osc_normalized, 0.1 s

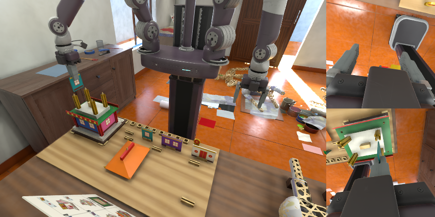R 405 -407 1051, 0 0 -100, -1 -100 0, 2. L 165 374 983, 1 1 -100, 0 -100 -1, 94. Base. Camera 893 280 1384, -75 -33 -58, -41 91 1

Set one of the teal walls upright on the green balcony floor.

[0.000, 0.002, -0.012, 0.000, 0.000, 0.000, 0.99, 0.000, 0.000, 0.000, 0.000, 0.000, 0.000, -1.00, 0.000, 0.000, 0.000]
